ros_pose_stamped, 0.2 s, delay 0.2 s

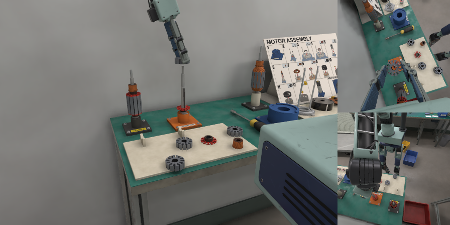R 645 92 244, 1 -34 -94, -100 0 -1, 49. Base. Camera -102 312 362, 90 -21 -38, -24 -97 -4
pose: {position: {x: 0.6451, y: 0.0917, z: 0.2435}, orientation: {x: 0.698, y: -0.695, z: 0.125, w: 0.119}}
gripper: {position: 0.0487}
base: {forward: 0.0000, left: 0.0000, turn_left: 0.000}

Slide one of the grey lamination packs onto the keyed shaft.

pose: {position: {x: 0.6453, y: 0.0904, z: 0.2136}, orientation: {x: 0.696, y: -0.696, z: 0.126, w: 0.119}}
gripper: {position: 0.0390}
base: {forward: 0.0000, left: -0.0003, turn_left: 0.000}
